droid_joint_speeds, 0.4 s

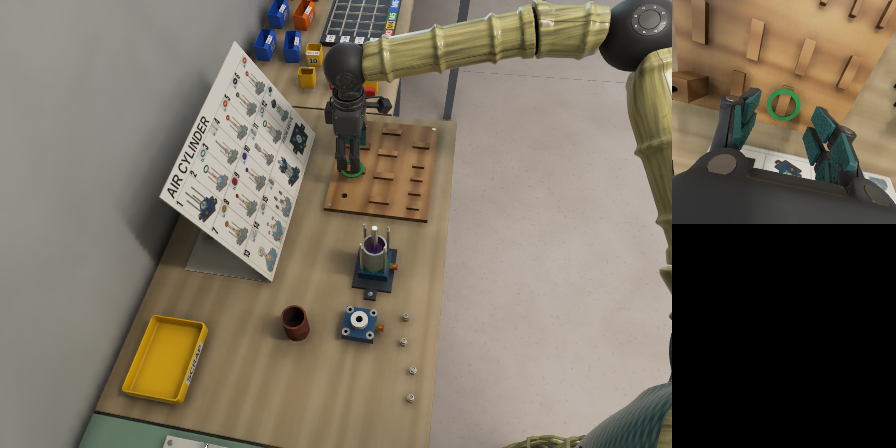R joints 133 44 41 87 -58 -78 7, 810 -375 78, 0 0 -100, -33 94 1, 67. Torso joints 453. Base. Camera 403 276 921, 33 -46 -83, -86 -51 -7

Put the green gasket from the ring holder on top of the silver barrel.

[-0.02, 0.00, -0.01, 0.00, -0.01, 0.03, 0.00, 0.40, -0.001, 0.000, 0.000, 0.000]
